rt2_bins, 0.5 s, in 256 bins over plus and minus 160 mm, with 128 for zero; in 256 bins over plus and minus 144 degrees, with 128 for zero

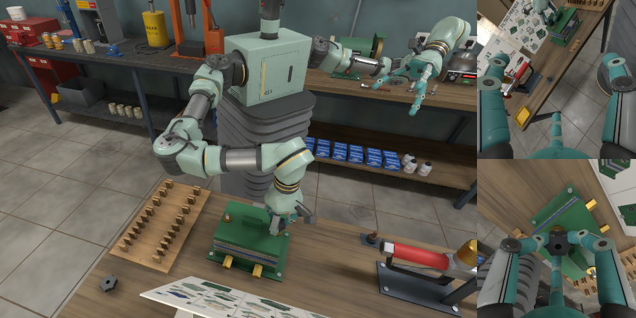R 502 -266 168, 0 0 -100, -45 -89 0, 30, tips 0 -20 146, 21 13 146, -21 12 146. L 435 219 403, 14 -78 -61, -98 -18 0, 142, tips 0 82 147, 71 -41 147, -71 -41 147. Base. Camera 791 -562 747, -65 37 -66, 50 87 0

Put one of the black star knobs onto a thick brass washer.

0 128 128 126 128 128 128 228 128 128 128 128 127 127 128 127 127 128 128 128 128 128 128 0 128 128 128 128 128 128 128 128 128 128 128 128
